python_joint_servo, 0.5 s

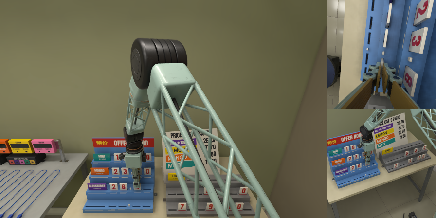R joints -27 46 98 0 36 -63, 752 366 139, 0 0 -100, 100 0 0, 4. Torso joints 167. Base. Camera 73 210 857, 94 0 -34, 0 -100 0
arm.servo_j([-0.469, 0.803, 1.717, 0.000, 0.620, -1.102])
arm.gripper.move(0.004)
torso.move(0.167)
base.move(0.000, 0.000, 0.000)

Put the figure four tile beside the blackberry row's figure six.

arm.gripper.move(0.018)
